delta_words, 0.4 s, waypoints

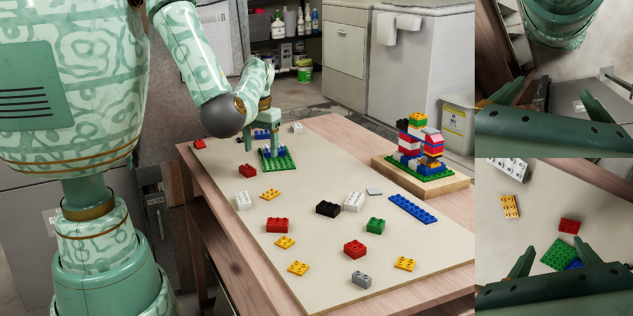R 28 479 1105, 0 100 2, -80 -1 60, 75. L -420 532 1182, 0 100 0, -100 0 7, 110. Base. Camera 1321, -3 41 91, 100 8 0

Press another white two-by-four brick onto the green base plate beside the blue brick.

R left 33 down 15 near 87 cw 24 L right 0 B500500500
